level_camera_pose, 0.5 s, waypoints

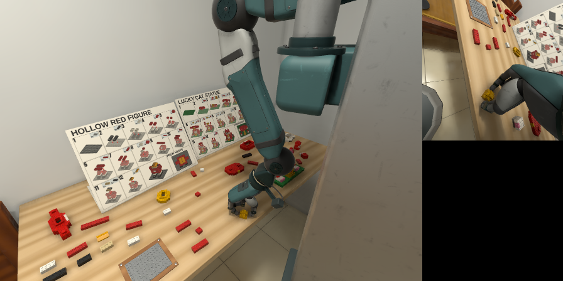R 92 515 464, 18 98 11, -96 16 24, 19, tips 15 24 125, 15 71 125, 6 43 69. Base. Camera 533, -1 47 88, 100 3 0
R523629366518598511404516524019t500500500i500500500m500500500 B500500500

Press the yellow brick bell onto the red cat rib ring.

R523620367519596481422526556023t500497500i500503500m500500505
